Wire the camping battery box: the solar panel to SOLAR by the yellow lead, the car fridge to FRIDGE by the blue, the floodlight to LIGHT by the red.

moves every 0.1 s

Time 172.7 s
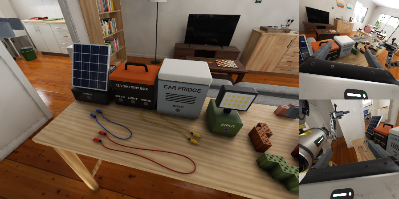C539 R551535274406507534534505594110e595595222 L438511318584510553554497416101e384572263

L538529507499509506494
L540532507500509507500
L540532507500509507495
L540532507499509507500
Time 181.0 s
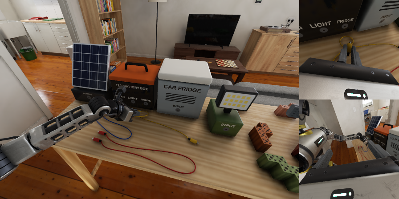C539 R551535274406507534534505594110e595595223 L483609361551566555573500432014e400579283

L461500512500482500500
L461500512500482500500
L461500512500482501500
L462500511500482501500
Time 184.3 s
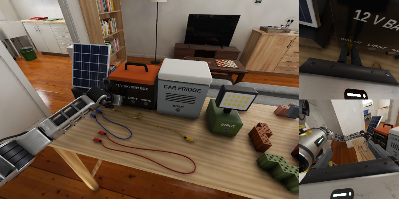C539 R551535274406507534534505594110e595595222 L455612387516569571597500477014e407582288

hold
hold
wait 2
L500500500
L500500499
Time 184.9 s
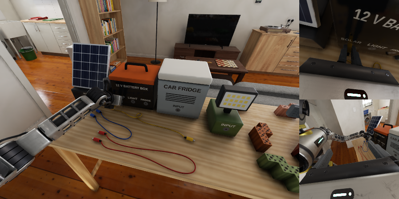C539 R551535274406507534534505594110e595595223 L455612387516568571597500477014e407582287

hold
L499500498
hold
hold
L500500500500500500500
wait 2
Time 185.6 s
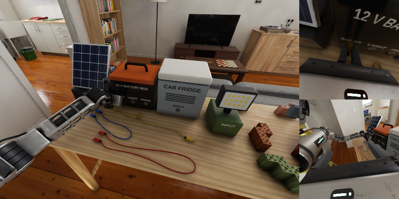C539 R551535274406507534534505594110e595595223 L455612387517568571597500477014e407582287

hold
L500500499500500500517
hold
hold
hold
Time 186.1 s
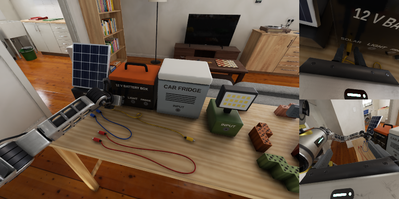C539 R551535274406507534534505594110e595595223 L455612386517568571597500477031e407582287

L499499500500500500506
L498491495
L497480487
L500475479500502500500
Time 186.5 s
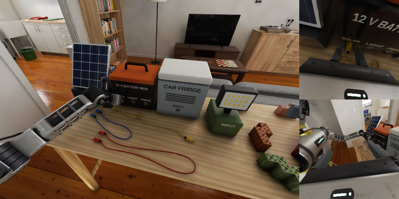C539 R551535274406507534534505594110e595595223 L455608384517568572597500477037e404581286

L506476473500505500500
L518484475500510500500
L529494480500515499500
L535499483500518499500
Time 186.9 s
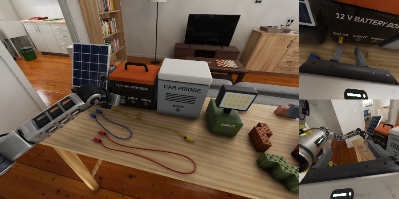C539 R551535274406507534534505594110e595595223 L462601373527568569593500463037e399578283

L537499483500519500500
L537498482500518500500
L536499482500518500500
L536499483500518499500
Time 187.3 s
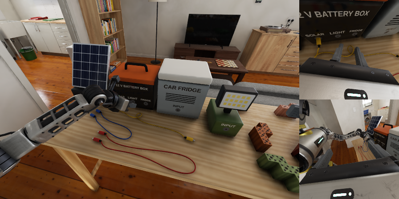C539 R551535274406507534534505594110e595595223 L478600366545568559579500439037e401578286

L536500482500518499500
L535500482500518500500
L535499482500518500500
L535498481500518500500
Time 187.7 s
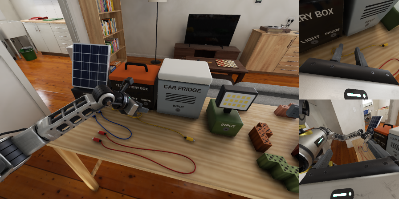C539 R551535274406507534534505594110e595595223 L494600358559567544560500420037e406579290

L535499481500518500500
L534500481500518500500
L534499481500518499500
L534498481500518499500
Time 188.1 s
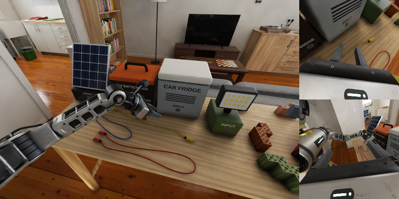C539 R551535274406507534534505594110e595595223 L509600350569567527536500407037e413580295

L534499481500518500500
L533500481500518500500
L533499481500518500500
L533499481500518500500
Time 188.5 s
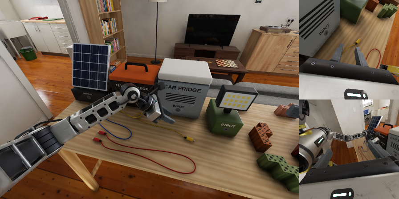C539 R551535274406507534534505594110e595595223 L524599341574567507509500400037e424580300

L533499481500517500500
L530502483500516500500
L526507485500514500500
L517514490500509499500
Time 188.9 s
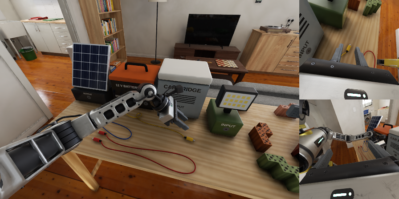C539 R551535274406507534534505594110e595595223 L537601334573567488484500401037e436579304

L506520496
L500516499500501500500
hold
hold
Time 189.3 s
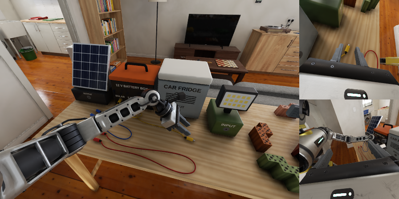C539 R551535274406507534534505594110e595595223 L539606332573567486480500402037e438581303

hold
hold
L506511500
L512522499
L511526499
